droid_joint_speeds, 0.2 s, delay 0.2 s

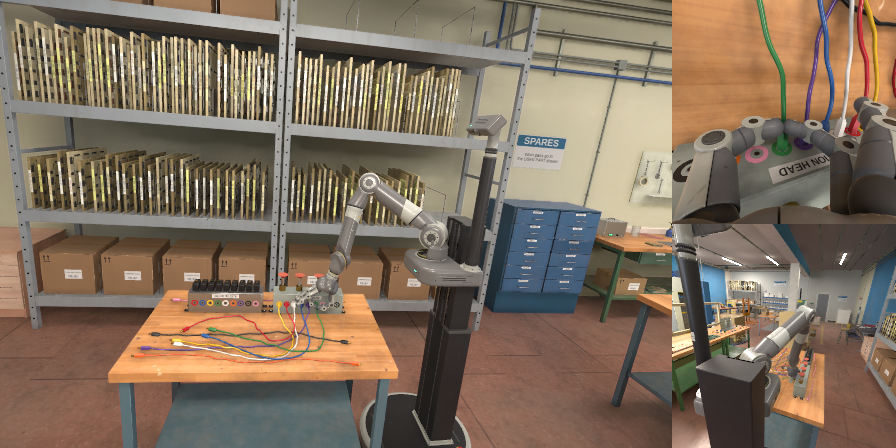R joints 34 54 21 120 36 -16 -51, 578 -98 57, 37 2 -93, 93 -2 37, 0, tips 0 -13 159, 30 99 174, 0 9 162, -30 99 174. Torso joints 978. Base. Camera 833 1586 925, -18 -95 -24, -98 17 8

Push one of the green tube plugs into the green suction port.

[-0.03, 0.02, 0.04, 0.00, 0.13, -0.06, -0.06, 1.00, 0.000, -0.005, 0.005, 0.000, 0.028, -0.014, 0.000, 0.005, 0.005, 0.000, 0.026, -0.018, 0.006, 0.000, 0.000, 0.00]
